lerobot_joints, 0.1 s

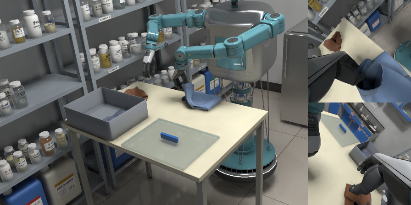R joints 82 78 -79 119 66 -57 34, 481 -336 171, -1 0 -100, 98 21 -2, 51, tips 15 14 125, 21 80 126, 4 80 126. L joints 87 -14 -93 61 85 -71 -16, 430 -137 91, 0 40 -92, 1 92 40, 0, tips 17 -41 123, 17 -56 125, 4 -50 123. Torso joints 300. Base. Camera 1941 1020 953, -66 -61 -44, -63 76 -12
{"right_j1.pos": 82.0, "right_j2.pos": 78.2, "right_j3.pos": -78.9, "right_j4.pos": 118.8, "right_j5.pos": 65.8, "right_j6.pos": -56.7, "right_j7.pos": 34.3, "right_grip.pos": 53, "right_thumb_x.pos": 14.7, "right_thumb_y.pos": 14.2, "right_thumb_z.pos": 124.9, "right_index_x.pos": 21.3, "right_index_y.pos": 79.7, "right_index_z.pos": 125.5, "right_middle_x.pos": 3.7, "right_middle_y.pos": 79.9, "right_middle_z.pos": 125.8, "left_j1.pos": 86.6, "left_j2.pos": -13.5, "left_j3.pos": -93.1, "left_j4.pos": 61.1, "left_j5.pos": 84.7, "left_j6.pos": -71.3, "left_j7.pos": -15.9, "left_grip.pos": 0, "left_thumb_x.pos": 17.4, "left_thumb_y.pos": -40.7, "left_thumb_z.pos": 123.3, "left_index_x.pos": 17.1, "left_index_y.pos": -56.2, "left_index_z.pos": 125.4, "left_middle_x.pos": 4.3, "left_middle_y.pos": -50.3, "left_middle_z.pos": 123.2, "t1.pos": 300.0, "forward.pos": 0.0, "left.pos": 0.0, "turn_left.pos": 0.0}

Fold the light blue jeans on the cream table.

{"right_j1.pos": 81.8, "right_j2.pos": 77.3, "right_j3.pos": -78.5, "right_j4.pos": 119.0, "right_j5.pos": 61.7, "right_j6.pos": -59.2, "right_j7.pos": 42.2, "right_grip.pos": 55, "right_thumb_x.pos": 14.8, "right_thumb_y.pos": 12.5, "right_thumb_z.pos": 124.9, "right_index_x.pos": 21.3, "right_index_y.pos": 79.9, "right_index_z.pos": 125.5, "right_middle_x.pos": 3.8, "right_middle_y.pos": 80.2, "right_middle_z.pos": 125.8, "left_j1.pos": 84.3, "left_j2.pos": -16.2, "left_j3.pos": -94.6, "left_j4.pos": 56.7, "left_j5.pos": 83.2, "left_j6.pos": -70.2, "left_j7.pos": -17.3, "left_grip.pos": 0, "left_thumb_x.pos": 19.4, "left_thumb_y.pos": -66.4, "left_thumb_z.pos": 111.0, "left_index_x.pos": 19.8, "left_index_y.pos": -35.7, "left_index_z.pos": 116.6, "left_middle_x.pos": 4.3, "left_middle_y.pos": -44.6, "left_middle_z.pos": 119.8, "t1.pos": 300.1, "forward.pos": -0.1, "left.pos": 0.2, "turn_left.pos": 0.0}
